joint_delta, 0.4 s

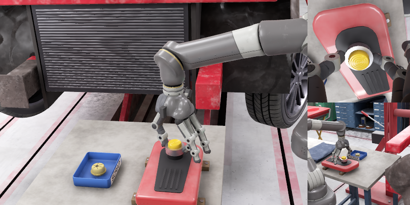R joints -94 49 -75 100 25 85 163, 455 368 106, 0 0 -100, -100 2 0, 52, tips 0 -39 176, 30 95 176, 0 37 178, -30 95 176. Torso joints 698. Camera -127 1284 761, 53 -74 -43, -83 -56 -5

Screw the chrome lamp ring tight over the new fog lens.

R493519481499512518514485t500523493i500500500m500465488r500500500
